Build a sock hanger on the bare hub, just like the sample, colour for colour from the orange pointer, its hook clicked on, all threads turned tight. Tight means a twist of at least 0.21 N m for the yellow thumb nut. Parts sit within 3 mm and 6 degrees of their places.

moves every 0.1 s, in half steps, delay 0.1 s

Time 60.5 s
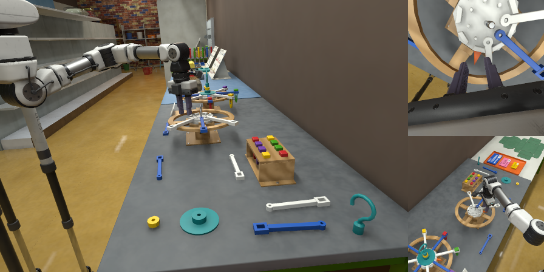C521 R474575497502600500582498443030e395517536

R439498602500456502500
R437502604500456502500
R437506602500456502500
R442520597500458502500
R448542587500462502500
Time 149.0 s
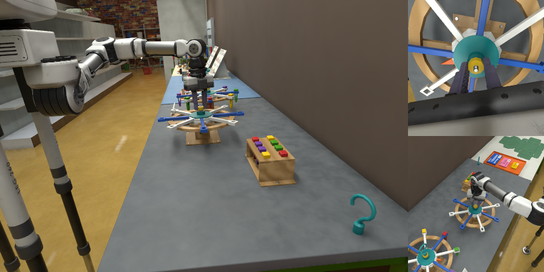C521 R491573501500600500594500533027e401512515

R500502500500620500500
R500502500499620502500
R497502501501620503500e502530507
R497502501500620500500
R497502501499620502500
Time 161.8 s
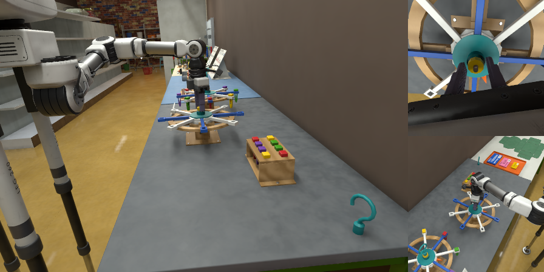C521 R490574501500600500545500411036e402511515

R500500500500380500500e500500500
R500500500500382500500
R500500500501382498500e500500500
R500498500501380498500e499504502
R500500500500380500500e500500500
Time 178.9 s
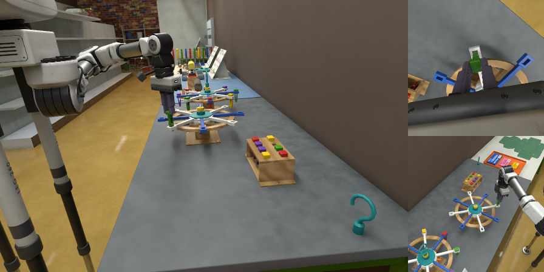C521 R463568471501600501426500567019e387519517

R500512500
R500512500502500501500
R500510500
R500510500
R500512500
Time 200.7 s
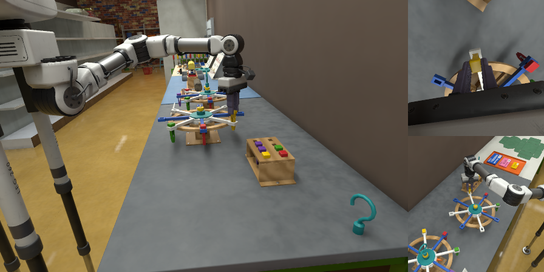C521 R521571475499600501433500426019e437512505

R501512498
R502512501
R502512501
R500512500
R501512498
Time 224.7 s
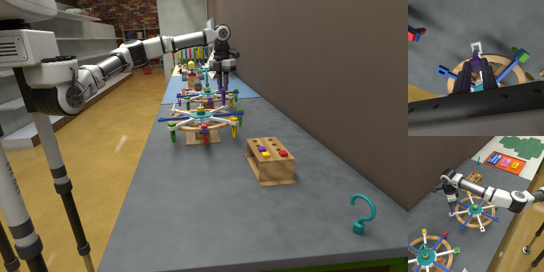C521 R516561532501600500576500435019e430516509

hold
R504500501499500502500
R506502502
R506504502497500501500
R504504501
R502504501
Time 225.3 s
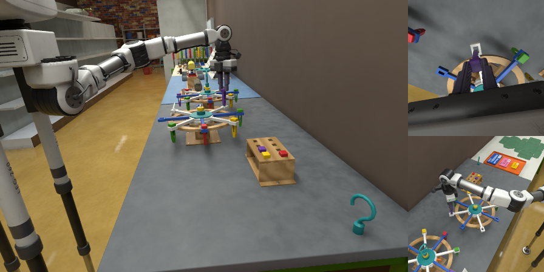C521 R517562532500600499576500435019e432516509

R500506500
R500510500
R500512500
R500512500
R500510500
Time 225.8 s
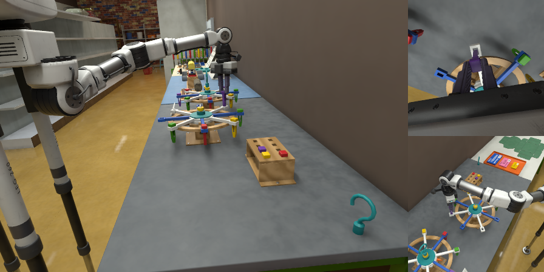C521 R518564532500600499576500435019e432517509

R500510500
R500512500
R500514500
R500512500
R500512500
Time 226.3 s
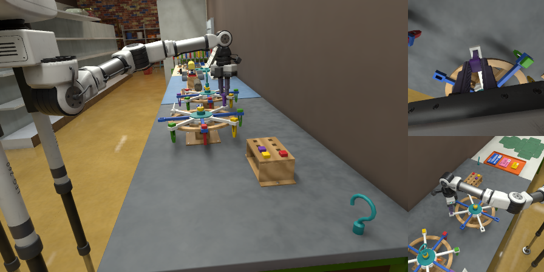C521 R518567532500600499576500435019e432519509

R500512500
R500512500
R500510500
R500512500
R500512500
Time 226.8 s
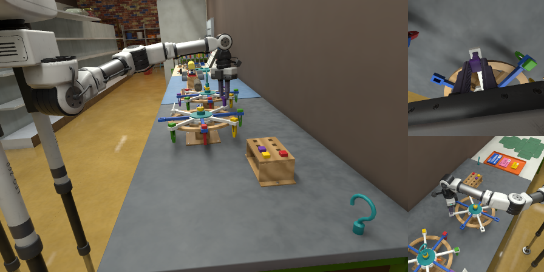C521 R518570532500600499576500435019e431520510

R500512500
R500512500
R500512500
R500512500
R500512500
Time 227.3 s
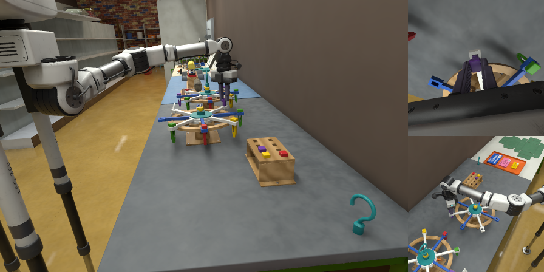C521 R518573532500600499576500435019e431522510

R500510500
R500510500
R500512500
R500512500
R500512500
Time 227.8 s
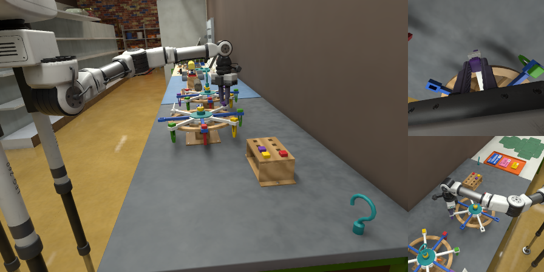C521 R518576532500600499576499435019e431523511

R500512500
R500512500
R500510500
R500500500
hold
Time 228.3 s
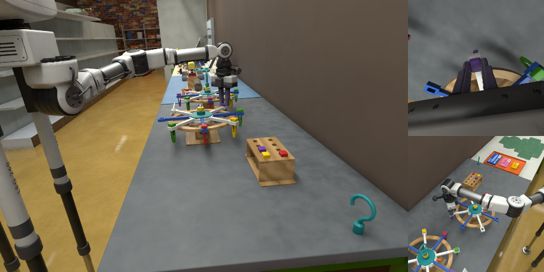C521 R518578532500600499576499435019e431524511

hold
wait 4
R497500501500498500500
R494500504
R494500504500496500500
R495500503
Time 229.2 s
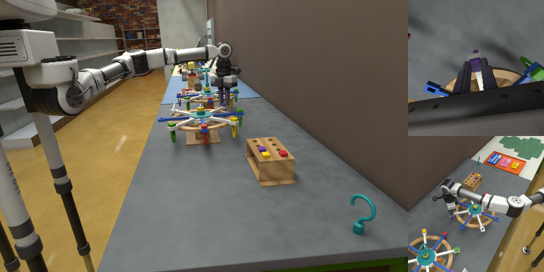C521 R517578533500600499577499436019e430524511

hold
R497500503
hold
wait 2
R494500504
R492500506
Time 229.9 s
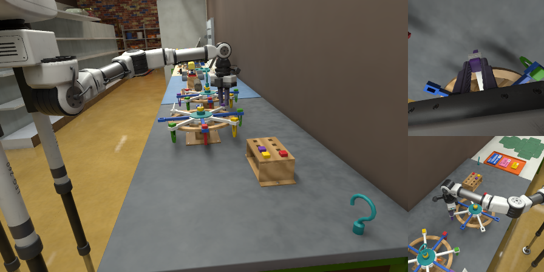C521 R517578533500600498578499437019e430524511

hold
R494500504
hold
hold
R500500500500500500500
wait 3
R500500500500500500512
hold
hold
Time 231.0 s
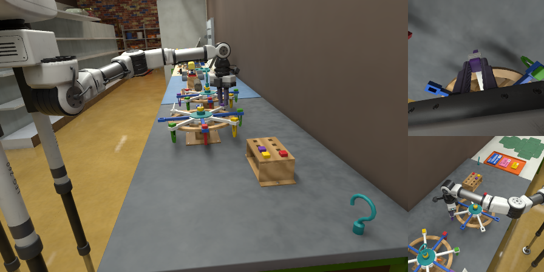C521 R516578533501600498578499437019e429524512

hold
hold
hold
R500498500
R498492499
R497482495501498503500
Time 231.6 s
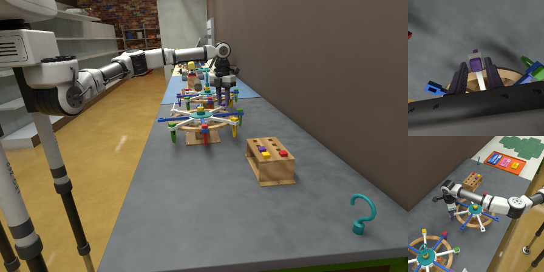C521 R516578533501600498578499437031e429524512

R503474472501494503500
R513470443502488501500
R519474411502484501500
R523482387500480500500
R527488376500478500500
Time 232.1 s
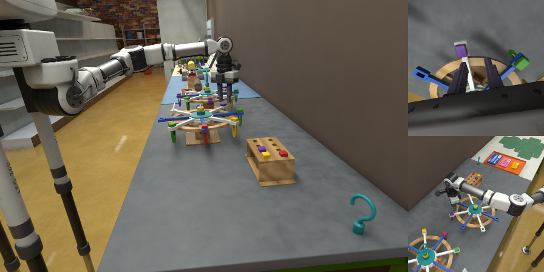C521 R518572522500600500582500443031e429520511

R525492374500476500500
R526494372500476500500
R526496372500476500500
R527500374500478500500
R525504374500478500500
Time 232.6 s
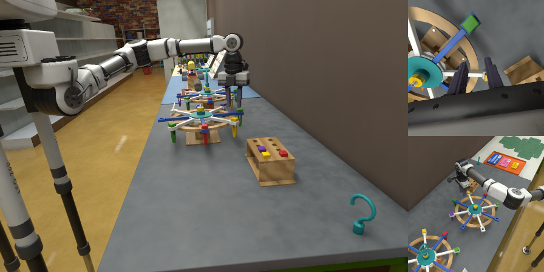C521 R524570489500600500593500462031e436515506

R526508372500476500500
R526510372500476500500
R525512374498478499500
R525514374498478499500
R525520374500476500500
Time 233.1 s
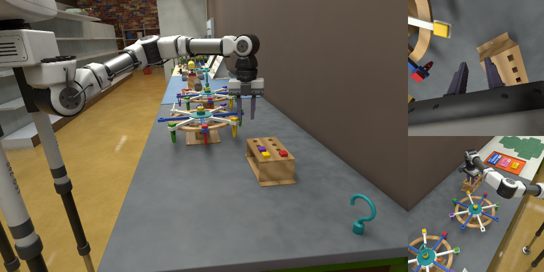C521 R531572455500600500598500482031e451513495

R525522374500476500500e563510437
R524524379501478498500e560514436
R521524387501480498500
R517518413500486500500
R511512442500490500500
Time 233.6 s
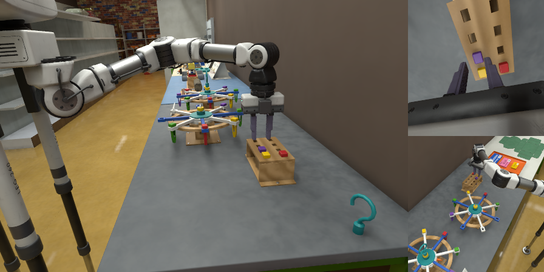C521 R537578423500600500600500503031e466515478

R506508475
R503502492
hold
hold
R498506499
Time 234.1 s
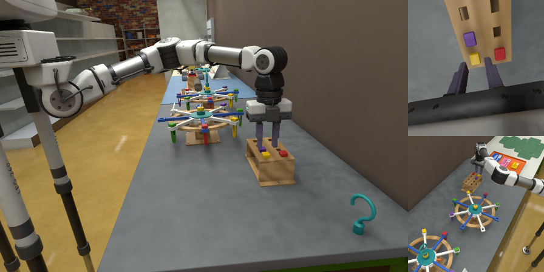C521 R538580415500600500600500507031e470516473

R498514499
R498524499
R498530499498502499500
R498526499
R500518500
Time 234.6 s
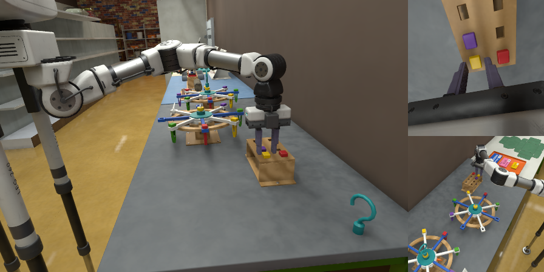C521 R538585415500600499600500506031e470518474

R500508500
hold
hold
R500500500500500500469
hold
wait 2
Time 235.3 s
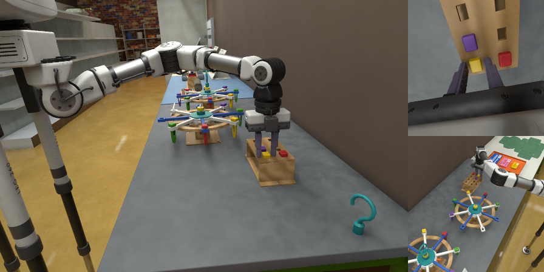C521 R538586415500600499600500506031e470519474

hold
hold
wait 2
R500488500
R500472500
R500452500
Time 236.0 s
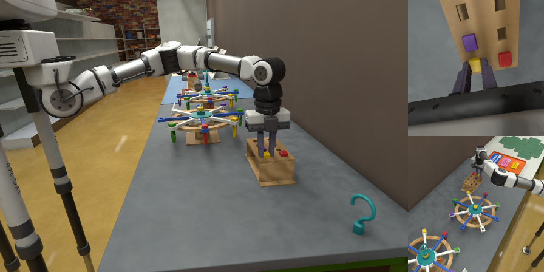C521 R538586415500600499600500506019e470519474

R500436500
R500424500
R499420502
R497420503
R494426513
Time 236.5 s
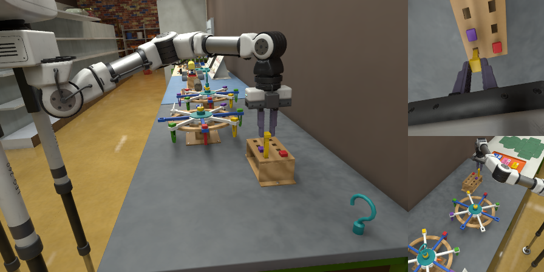C521 R538569415500600499600500506019e468511473

R485438537
R473454567
R461470597
R453482615
R450488623500498500500e425498580
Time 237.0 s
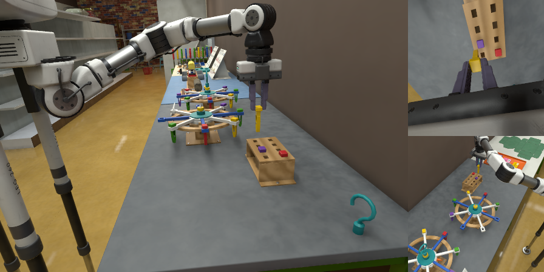C521 R533554428501600500600500506019e460503481

R450492625e422504575
R448496624
R448498624
R448500624
R450502623
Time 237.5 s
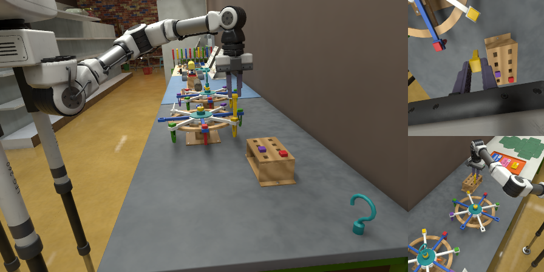C521 R519552461501600499600499507019e438503500

R450504623
R448506624
R448510624500498500500
R448512624e434522526
R449514622e444522521
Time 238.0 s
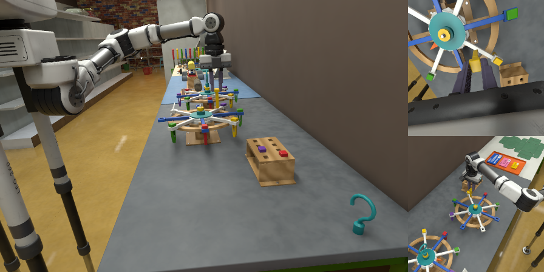C521 R506554493501600499600499507019e418506510

R450516623e447524518
R449516622502498501500
R449518620
R452520613
R458520600499500502500
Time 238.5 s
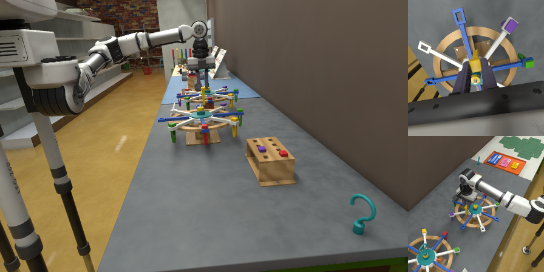C521 R493558526501600499600499508019e404512515

R470518570
R485514539
R495508515
hold
R500500500
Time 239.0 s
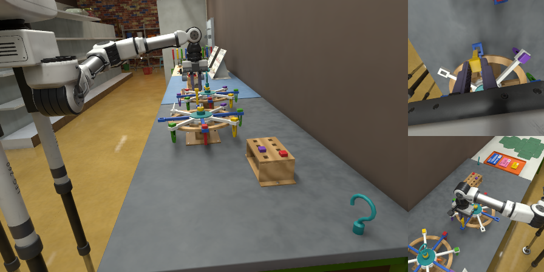C521 R487562542500600499600500508019e401515516

hold
hold
R504500499
R507502498
R507502498
R504502499498500499500
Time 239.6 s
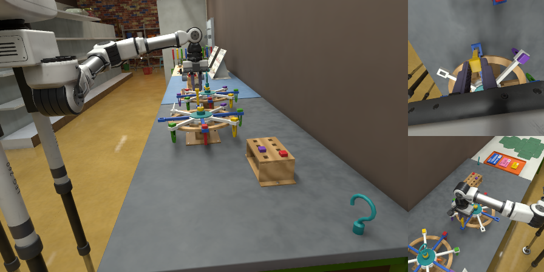C521 R487562542500600499600500508019e402515516

R503504499
R503508499
R500510500
R500510500
R500510500
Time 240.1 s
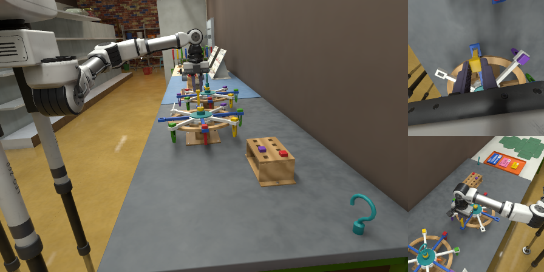C521 R488564542500600498600500509019e402516517

R500512500
R500512500
R500512500
R500512500
R500512500
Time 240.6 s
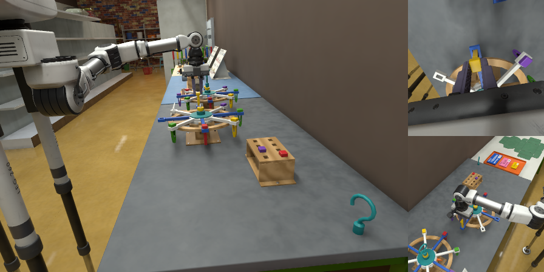C521 R488567542500600498600500508019e402517517

R500510500
R499510502
R499512502
R500512500
R500510500
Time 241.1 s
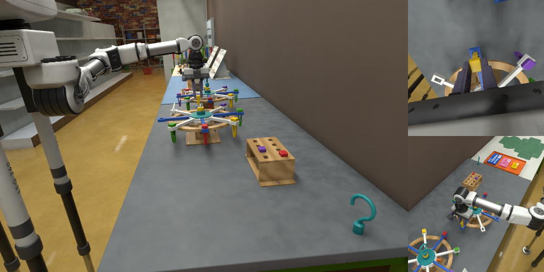C521 R488570542500600498600500508019e402519517

R500510500
R500512500
R500512500
R500510500
R500510500
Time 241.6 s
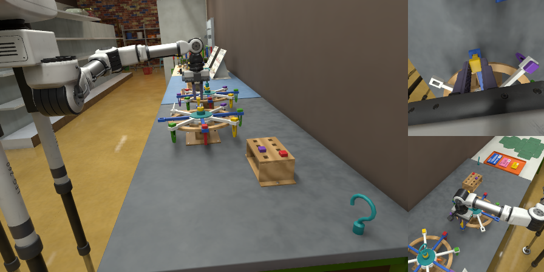C521 R488573542500600498600500508019e402520518

R500512500
R500512500
R500512500
R500512500
R500500500
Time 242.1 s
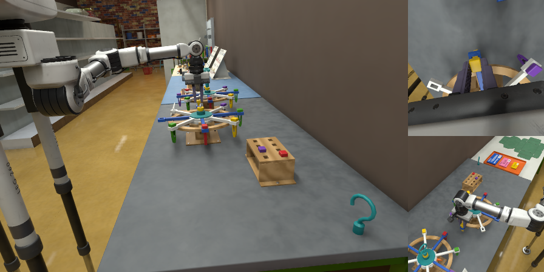C521 R488575542500600499600500508019e401521518

hold
hold
hold
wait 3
R500498500
R500496500
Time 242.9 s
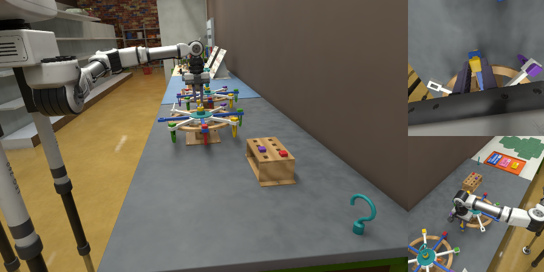C521 R488575542500600498600500508019e401521518

R500500500
R500506500
R500510500
R500510500
R500510500
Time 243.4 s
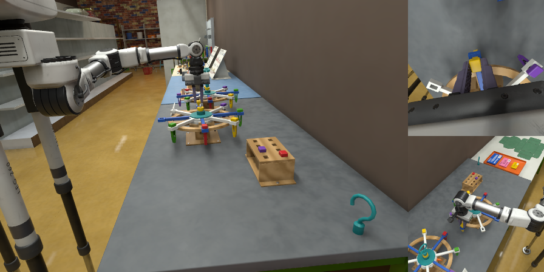C521 R488576542500600498600500508019e401522518

R500510500
R500510500
R499510502
R499510502
R500510500
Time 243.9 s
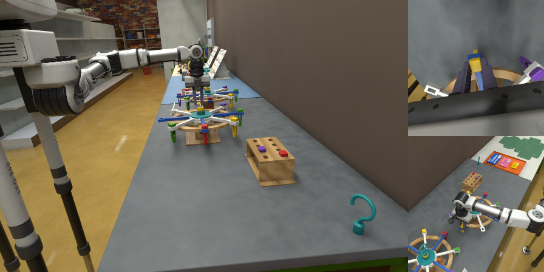C521 R488578542500600498600500508019e401523518

hold
R500500500
hold
hold
hold
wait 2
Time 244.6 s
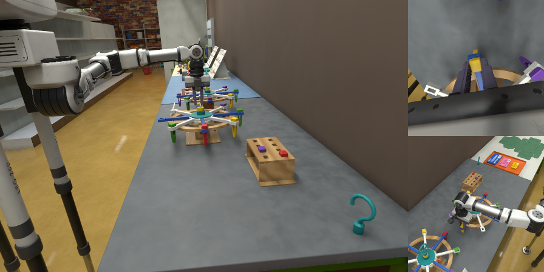C521 R488578542500600498600500508019e401523518

R497502501500498500500
R496502501
R494500500500496500500
R492500499500496500500
R494500500500496500500
hold
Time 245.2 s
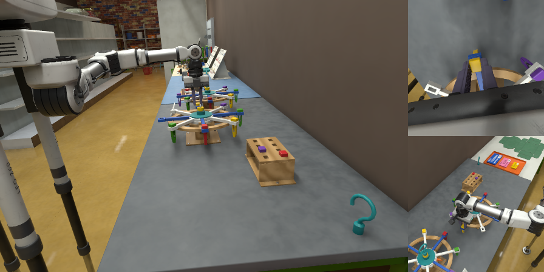C521 R487578542501600498599499511019e400523518

hold
R498502499502500501512
hold
hold
hold
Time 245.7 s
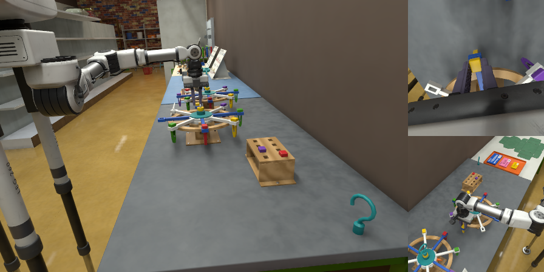C521 R486578542501600499599499512019e399523518

hold
R502500501
R502498501
R501490498
R502480494
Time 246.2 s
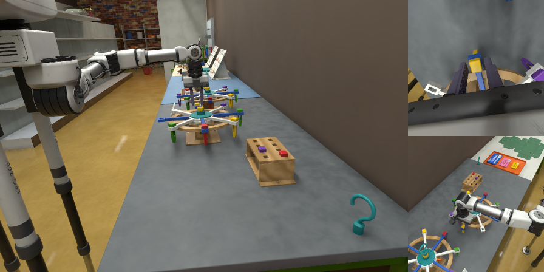C521 R486578542501600499599500512031e399523518

R512470477
R526466454
R539468427
R551474405500502500500
R557480393
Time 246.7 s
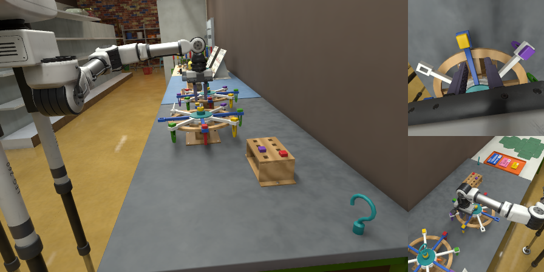C521 R492571530501600499599500512031e402519517

R558484391
R558490391
R560496389500502500500
R560504389
R558508389
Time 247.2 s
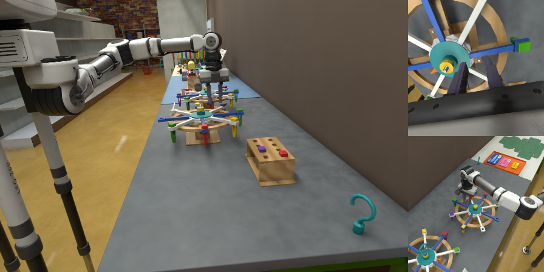C521 R508568501500600499599500510031e416514514

R558510389e574504474
R558512389501502498500e578506469
R558512389e580506463
R558512389
R558512391
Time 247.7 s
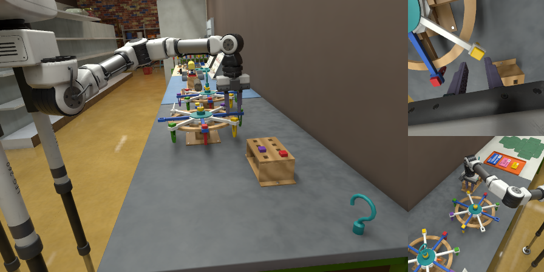C521 R523571471501600500600499509031e436514506

R558514391500502500500
R558516389
R558516389
R558518391
R555520392500502500500
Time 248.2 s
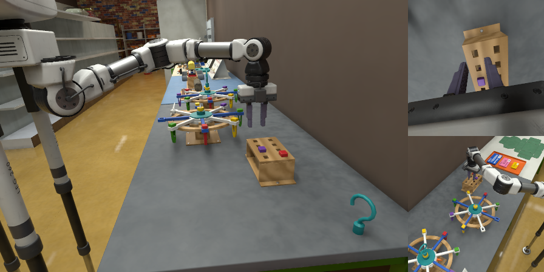C521 R538575442500600500600500509031e458516489

R554522396
R549520403
R537518426
R525512451
R514506477501500498500
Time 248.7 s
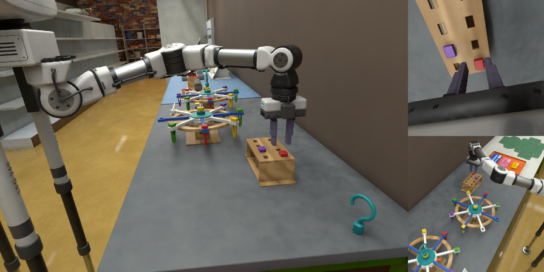C521 R550580418500600500600500508031e474520468

hold
hold
hold
R500504500
R499512497500502500500
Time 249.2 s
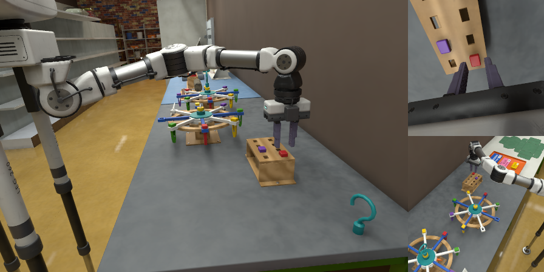C521 R551580416501600500600499508031e475521465

R497522497
R497526497
R498524499
R500516500
R500508500
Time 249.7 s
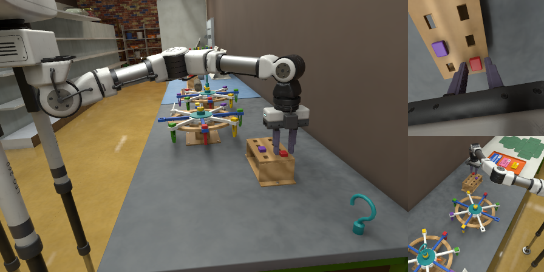C521 R551586416501600500600499507031e476523466

R500502500500502500500
hold
R500500500500500500469
hold
hold
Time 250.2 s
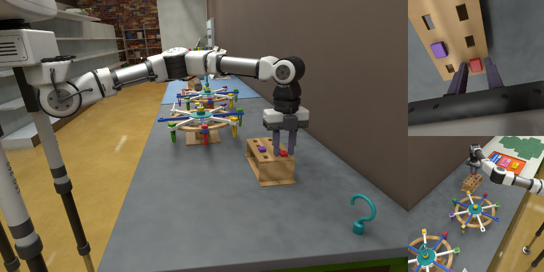C521 R551586416501600500600499506031e476524466

hold
hold
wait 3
R500488500
R500474500
R500454500
